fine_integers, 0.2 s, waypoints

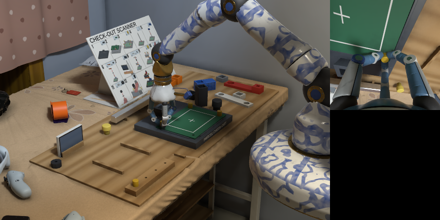R 605 -56 52, 1 0 -100, 31 95 0, 10, tips 0 -13 145, 11 6 145, -12 7 146. Base. Camera -242 1282 829, 48 -77 -42, -85 -53 -1
60525,-5637,5186,4851,30946,-9,1045,0,-1284,14482,1089,648,14498,-1247,671,14573,0,0,0

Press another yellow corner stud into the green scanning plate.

60527,-5627,5373,4863,30982,4,2138,-100,1138,12957,-1901,-946,12102,1984,-1194,11928,5,1,1
